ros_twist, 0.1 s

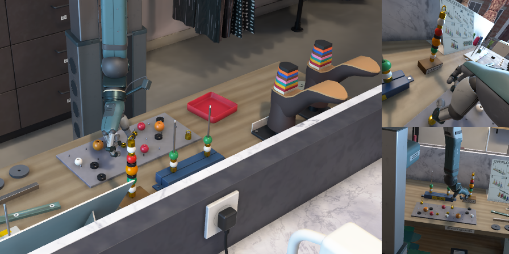R 552 -237 58, 31 21 -93, 57 -82 0, 27, tips 16 18 107, 16 77 108, 6 43 74. Base. Camera 1838 -828 1048, -72 44 -54, 50 86 4

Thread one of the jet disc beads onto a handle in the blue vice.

twist: {linear: {x: -0.145, y: -0.139, z: -0.051}, angular: {x: 0.03, y: -0.06, z: -0.39}}
gripper: {position: 0.024}
thumb: {thumb_x: 0.002, thumb_y: 0.010, thumb_z: 0.002}
index: {index_x: 0.000, index_y: 0.000, index_z: 0.000}
middle: {middle_x: 0.000, middle_y: 0.000, middle_z: 0.000}
cmd_vel: {linear: {x: 0.000, y: 0.000}, angular: {z: 0.00}}
